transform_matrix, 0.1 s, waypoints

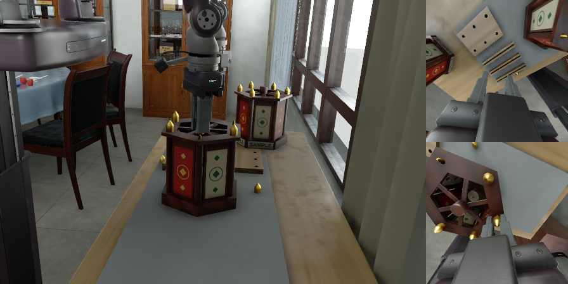R 422 -106 224, -1 1 -100, 50 -86 -1, 17. L 423 220 232, -1 -1 -100, -70 -71 1, 40. Base. Camera 497 -927 471, -5 94 -32, 100 7 4
right matrix: 0.863 0.505 -0.007 0.422 0.505 -0.863 0.007 -0.106 -0.003 -0.009 -1.000 0.224; gripper: 0.017
left matrix: 0.712 -0.702 -0.008 0.423 -0.702 -0.712 -0.006 0.220 -0.001 0.010 -1.000 0.232; gripper: 0.040
base: 0.000 0.000 0.000

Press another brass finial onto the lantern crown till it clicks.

right matrix: 0.862 0.507 -0.001 0.422 0.507 -0.862 0.002 -0.105 0.000 -0.002 -1.000 0.216; gripper: 0.008
left matrix: 0.712 -0.702 -0.008 0.423 -0.702 -0.712 -0.006 0.220 -0.001 0.009 -1.000 0.232
base: 0.001 0.000 0.001
